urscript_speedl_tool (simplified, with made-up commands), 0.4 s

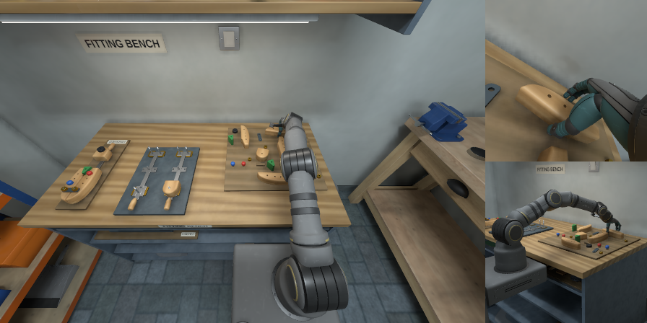R 201 587 726, -12 97 20, 24 -17 96, 59, tips 13 4 104, 18 75 105, 3 75 105. Base. Head 0 49. Camera 622, 0 76 65, 100 0 0

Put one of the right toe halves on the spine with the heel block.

speedl(in_tool([0.000, -0.001, 0.002, 0.00, 0.00, 0.00]), a=5)
rq_move(96)
set_thumb([0.000, 0.011, 0.000])
set_index([-0.001, -0.012, 0.000])
set_middle([0.000, -0.012, 0.001])
set_base([0.000, 0.000, 0.000])
set_head([0.00, 0.00])
